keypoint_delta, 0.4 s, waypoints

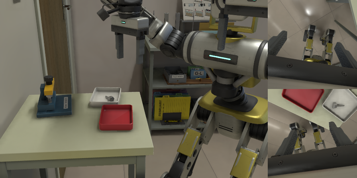R -12 236 823, 0 100 0, -70 0 71, 74. L 252 155 608, 0 100 0, -77 0 64, 110. Base. Camera 418, 0 38 92, 100 0 0

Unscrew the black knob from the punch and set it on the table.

R440507502440500508562500491 L500500500 B500500500
